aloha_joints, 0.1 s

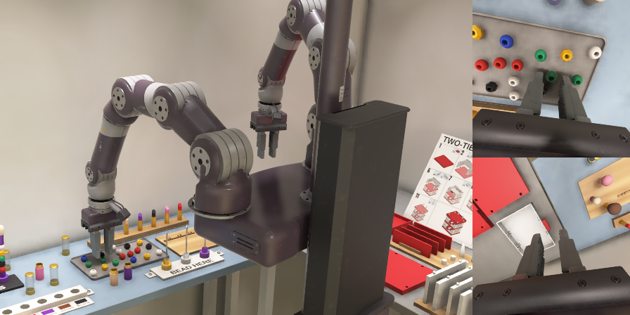R joints 25 11 38 96 0 35 0, 386 -337 241, -1 0 -100, 41 91 0, 26. L joints -4 62 21 72 0 26 -5, 510 158 39, 0 0 -100, 14 99 0, 26. Torso joints 809. Base. Camera -882 1168 902, 64 -69 -33, -72 -69 5
[-0.066, 1.081, 0.364, 1.250, 0.008, 0.449, -0.085, 0.28, 0.428, 0.192, 0.661, 1.674, 0.001, 0.619, -0.006, 0.27, 0.809, 0.000, 0.000, 0.000]

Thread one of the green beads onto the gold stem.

[-0.065, 1.116, 0.368, 1.227, 0.008, 0.432, -0.087, 0.28, 0.428, 0.192, 0.661, 1.674, 0.001, 0.619, -0.005, 0.27, 0.809, 0.000, 0.000, 0.000]
